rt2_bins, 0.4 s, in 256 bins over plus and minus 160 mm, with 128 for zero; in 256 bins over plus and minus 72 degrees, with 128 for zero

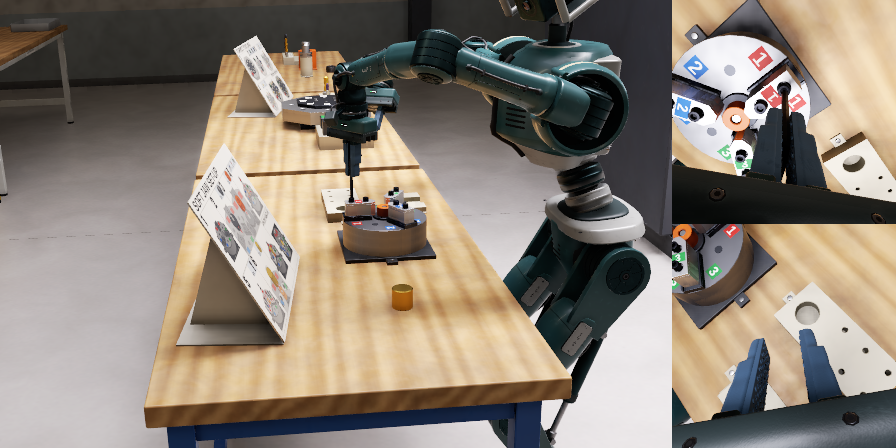R 402 -302 199, 31 55 -77, 86 -50 -1, 26. L 470 -26 181, 1 0 -100, 63 -77 0, 6. Base. Camera 671 1836 692, -8 -94 -32, -100 9 -2

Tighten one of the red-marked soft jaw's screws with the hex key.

0 128 128 128 128 128 128 195 127 131 128 128 129 42 255 128 128 128
